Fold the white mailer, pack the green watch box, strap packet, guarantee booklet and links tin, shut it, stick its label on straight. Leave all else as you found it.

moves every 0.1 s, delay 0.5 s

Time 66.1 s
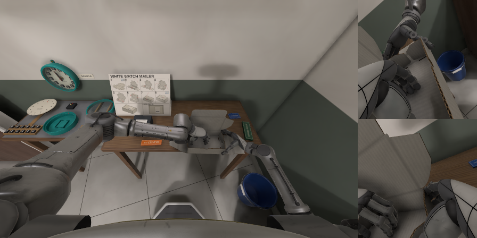C549 R563663346411546502503500600104t507478627i525626626m507625627r489624624e609636232 L531667346501600500401501485068t512490634i525407635m507404636r489406631e422596324 E500549

Rt497516505r500495502 L464470501499505501500t500498500i500504500m500506500r500505500
Rt496516505 L459476503499505501500t501496500i500505500r500505500
Rt496515505r501495502 L458480506499505501500i500504500m500505500r500504500
Rt496516505i499492503 L461485512500505501500t501496500i500504500m500505500r500504500
Rt496516505 L468490518500504501500t501497500i500503500m500505500r500504500
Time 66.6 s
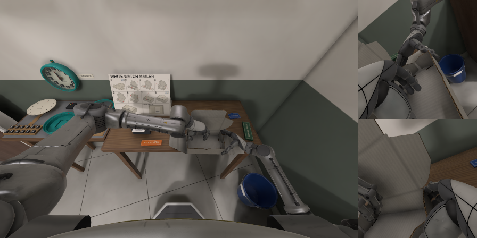C549 R562663346412547502502500600104t507477627i525626626m507625627r489624625e609636231 L527652346502600501401502488062t513486634i525410635m506405635r489409631e416585327 E500549

Rt496516505i499493503 L477495523m500505500
Rt496516505r501495502 L486500526t500491499i500505499m500503499r500501500
Rt496516505 L492503527t501481497i499511499m500505499
Rt496516505i500493503r501494502 L496505526t502477495i499513498m500506499
Rt496515504 L498506522500500500500t499506501i500496501m500500501
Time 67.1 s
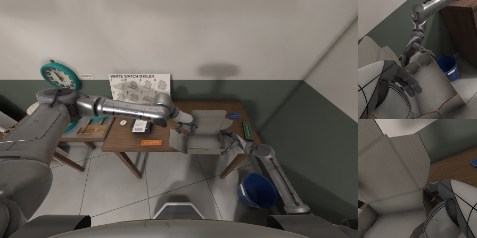C549 R563663346412547502502500600104t507477627i525626626m507625627r489623625e610636231 L507639350501600501400501497050t513482634i525417635m506415635r489416631e399567325 E500549

Rt496514504r501494502 L499506518
Rt499488495i500504499m500502501r499506498 L499503509t497517503
Rt498487495m500503501r499508497 L498499500
L498498494
R499499499
